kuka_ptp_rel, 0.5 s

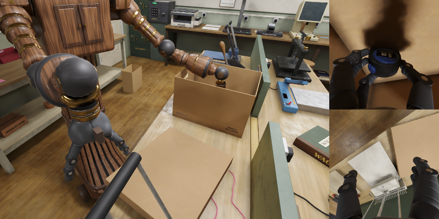R joints 53 0 61 0 -114 -90, 699 -237 1114, 0 0 -100, 0 100 0, 126, tips 0 -75 145, 23 74 147, 0 74 147, -23 74 147. L joints 33 30 41 28 -73 -114, 597 554 866, 12 -1 -99, 2 100 0, 68, tips 0 43 145, 23 -41 147, 0 -43 147, -23 -1 145. Torso joints 917. Camera 1057 -345 1506, -59 58 -56, 68 73 3

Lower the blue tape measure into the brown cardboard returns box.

R: PTP_REL {A1 -0.02, A2 -0.01, A3 0.07, A4 -0.01, A5 -0.04, A6 0.00}
L: PTP_REL {A1 1.91, A2 -0.90, A3 -5.49, A4 -0.55, A5 3.25, A6 -2.32}
L: GRIP(53.3)
